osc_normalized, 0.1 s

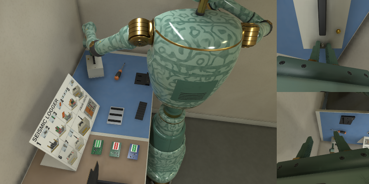R 397 -125 392, 24 47 -85, -97 1 -26, 58. L 433 545 108, 0 1 -100, 4 100 1, 16. Base. Camera -752 301 1040, 66 -6 -75, -4 -100 5

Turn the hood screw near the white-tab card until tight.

[0.000, 0.000, 0.000, 0.000, 0.000, 0.000, -0.05, -0.002, -0.001, -0.002, 0.006, 0.001, 0.004, 0.70, 0.000, 0.000, 0.000]
